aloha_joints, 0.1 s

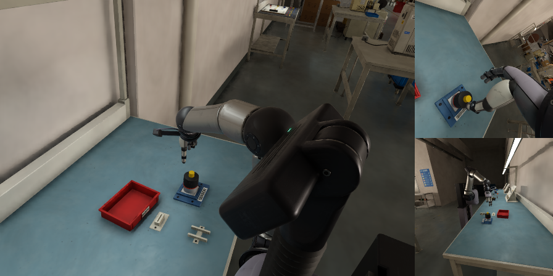R joints 170 -6 -28 113 -24 -36 60, 423 -364 973, -1 1 -100, 38 -93 -1, 59, tips 13 3 105, 20 75 106, 6 75 105, -8 34 55. Torso joints 624. Base. Camera 78 288 1515, 33 -77 -54, -89 -45 10
[2.962, -0.113, -0.486, 1.976, -0.418, -0.623, 1.050, 0.74, 0.013, 0.003, 0.105, 0.020, 0.075, 0.106, 0.006, 0.075, 0.105, -0.008, 0.034, 0.055, 0.624, 0.000, 0.000, 0.000]

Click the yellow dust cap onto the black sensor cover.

done
